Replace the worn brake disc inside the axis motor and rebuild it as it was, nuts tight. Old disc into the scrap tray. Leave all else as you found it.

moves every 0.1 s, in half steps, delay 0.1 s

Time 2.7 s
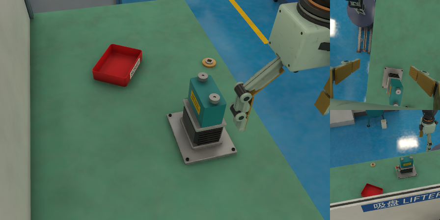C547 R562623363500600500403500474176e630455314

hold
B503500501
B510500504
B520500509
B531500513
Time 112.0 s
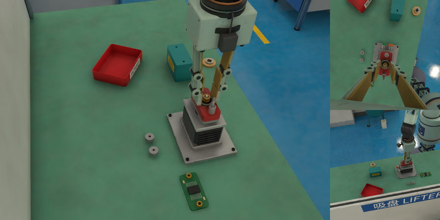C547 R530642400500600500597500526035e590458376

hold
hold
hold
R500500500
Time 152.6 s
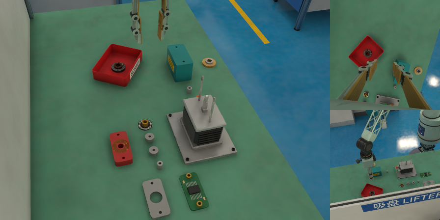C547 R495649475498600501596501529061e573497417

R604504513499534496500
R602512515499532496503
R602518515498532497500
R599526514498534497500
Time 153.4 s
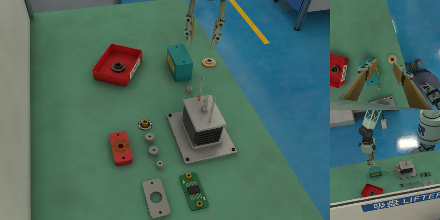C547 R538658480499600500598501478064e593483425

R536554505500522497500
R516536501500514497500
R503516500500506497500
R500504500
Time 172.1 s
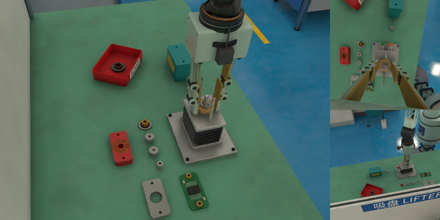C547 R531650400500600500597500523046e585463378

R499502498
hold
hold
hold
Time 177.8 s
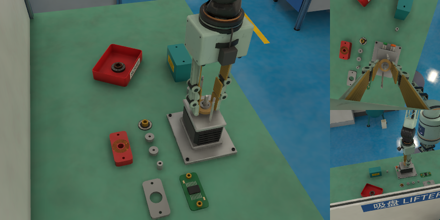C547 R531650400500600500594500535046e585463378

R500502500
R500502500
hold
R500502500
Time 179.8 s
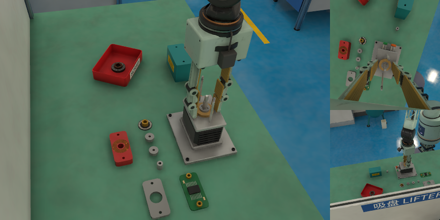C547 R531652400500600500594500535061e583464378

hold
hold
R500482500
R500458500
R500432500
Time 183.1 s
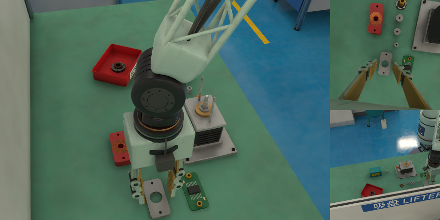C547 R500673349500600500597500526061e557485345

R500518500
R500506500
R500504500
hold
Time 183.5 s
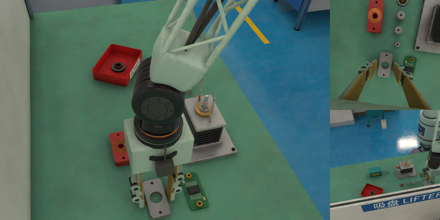C547 R499677349500600500597500526061e554488346

hold
R500500500500500500480
hold
hold
hold
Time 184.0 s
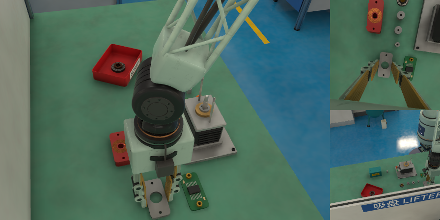C547 R500677349500600500597500526047e554488346

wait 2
R500498500
R500482500500500500490
R501460502
R506432508
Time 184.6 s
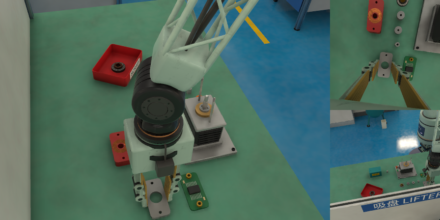C547 R500676349500600500597500526047e555487346

R509410515
R516402528
R522406538500500497500
R528412546
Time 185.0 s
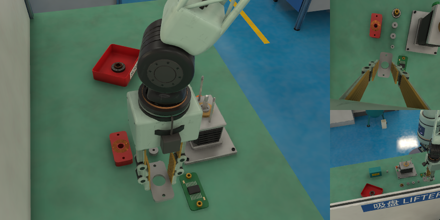C547 R502658352499600500596501526047e566474347

R533414553
R535420559
R536426563
R540432568
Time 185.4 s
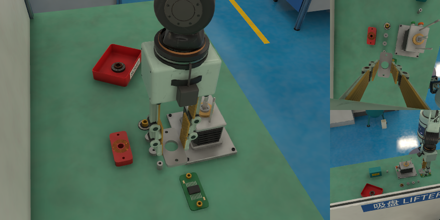C547 R508640364499600500596501526047e580461353

R543434573
R546440576
R547448577
R548458582
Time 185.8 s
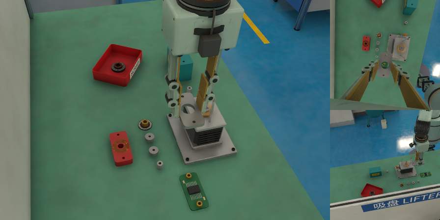C547 R518626379499600499597501526047e593452360

R549472583
R545498571
R534524557
R518538534
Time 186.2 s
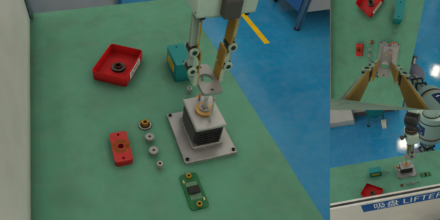C547 R528620395499600499596501526047e602448368

R508540514
R502526503
hold
hold
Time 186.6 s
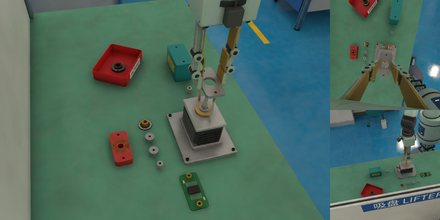C547 R530628400500600500597500526047e599451372

hold
hold
R500502500
R500508500
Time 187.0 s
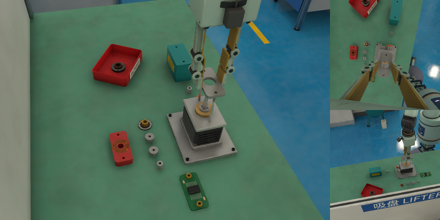C547 R531628400500600500597500526047e599451372

R500510500
R500508500
R500508500
R500510500
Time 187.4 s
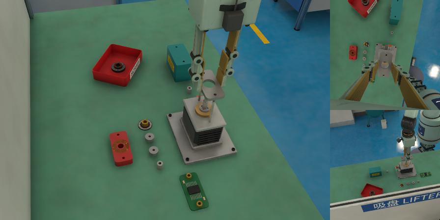C547 R531630400500600500597500526047e598452373

R500510500
R500508500
R500508500
R500508500
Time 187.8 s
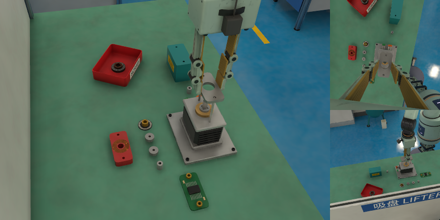C547 R531632400500600500597500526047e596453373

R500508500
R500506500
R500504500
hold
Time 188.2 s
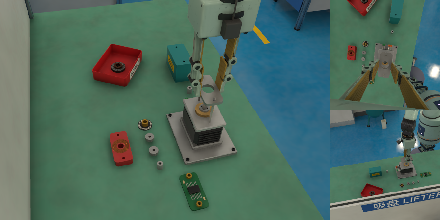C547 R530634400500600500597500526047e595454374

hold
hold
R500514500
R500530500
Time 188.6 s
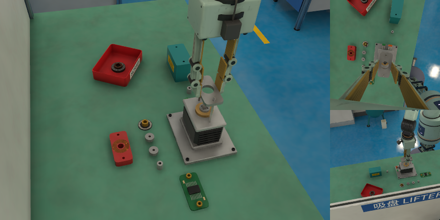C547 R530635400500600500597500526047e595454374

R500542500
R500544500
R500544500
R500542500
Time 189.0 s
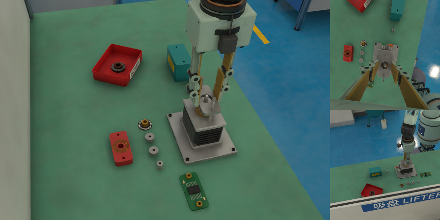C547 R530644400500600500597500526047e589459376

R500530500
R500518500
R500508500
hold
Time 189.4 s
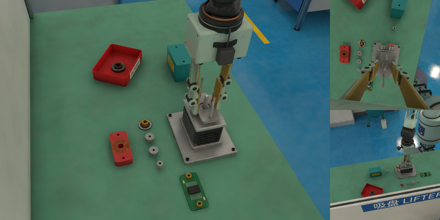C547 R531650400500600500597500526047e585463378

hold
R500500500
hold
hold
hold
R500498500
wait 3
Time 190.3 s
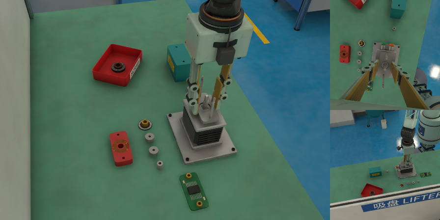C547 R531650400500600500597500526047e585463378

R500500500500500500514
hold
hold
hold
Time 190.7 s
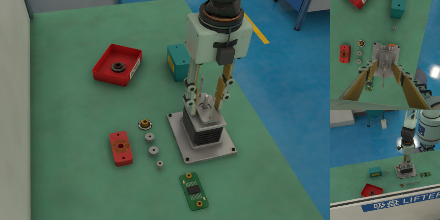C547 R530650400500600500597500526061e585463378

R500496500
R500482500
R500462500
R500438500
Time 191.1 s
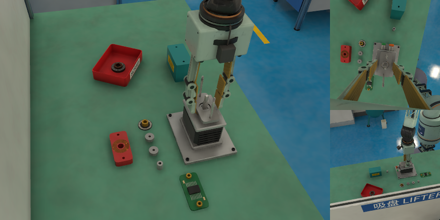C547 R530647400500600500597500526061e586462377

R500422500
R500414500
R493418498
R477436493
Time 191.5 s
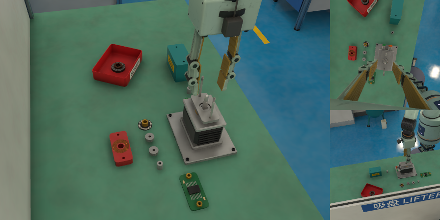C547 R530630400499600500597501526061e596453373

R455458487
R430490481
R413518476
R406540474
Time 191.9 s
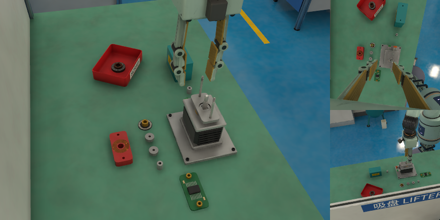C547 R519623397500600500597500526061e597452369

R408552475
R410558476
R413564476
R420570478
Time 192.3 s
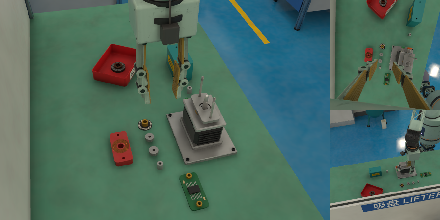C547 R499634392502600500597498526061e580464368

R426576479
R429582479
R435584482
R445588484
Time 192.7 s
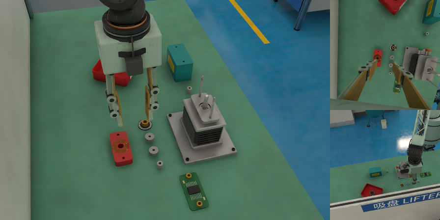C547 R484650387502600500597498526061e564480367

R455586487
R472572494
R488550497
R499524498
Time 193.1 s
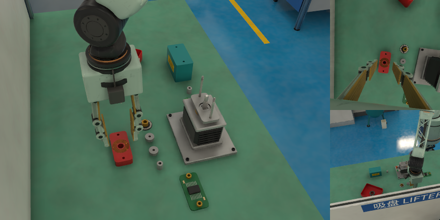C547 R476666385502600500596498526061e553494367

R500508500
hold
hold
R500512500
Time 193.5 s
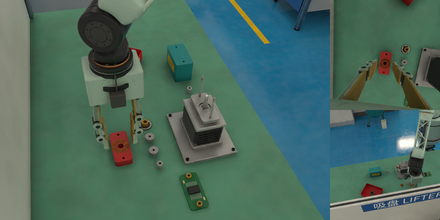C547 R475668385500600500597500526061e552496367

R500522500
R500534500
R500536500
R500528500
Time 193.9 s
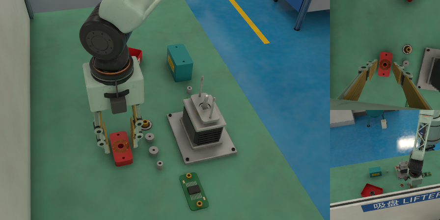C547 R476673385500600500597500526061e550498368

R500518500
R500508500
hold
hold
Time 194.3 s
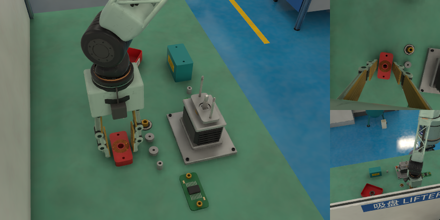C547 R475677385500600500597500526061e549501368

hold
R500500500500500500478
hold
hold
hold
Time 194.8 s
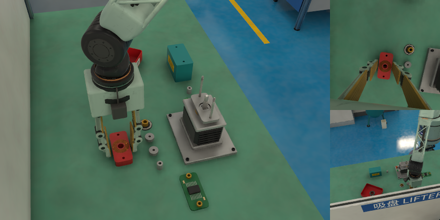C547 R475677385500600500597500526051e549501368

hold
hold
R500490500
R500470500
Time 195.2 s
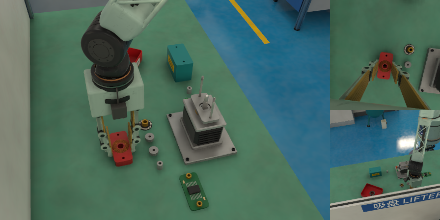C547 R475677385500600500597500526047e549501368

R507440502
R515412503
R529394508
R544394511
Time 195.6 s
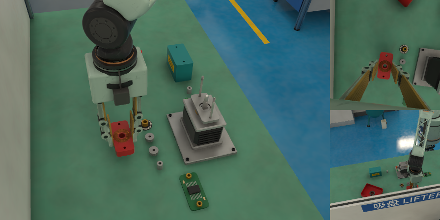C547 R478663386499600500597501526047e554493367

R555402516
R565410518
R573416519
R580420522
